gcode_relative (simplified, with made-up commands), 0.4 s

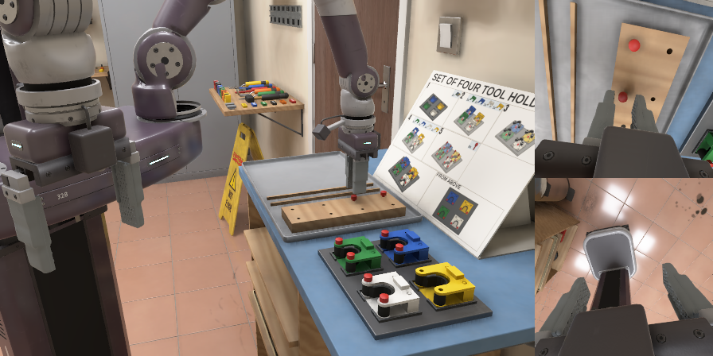R 312 -158 230, 0 0 -100, 0 -100 0, 94. L 314 460 63, 1 0 -100, 76 -65 1, 24. Base. Camera 706 -377 444, -56 74 -37, 81 59 -4

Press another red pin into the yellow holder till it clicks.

T2 G91 G1 X-0.5 Y0.3 Z-6.0 A0.2 B-0.1 C0.0 S24.4
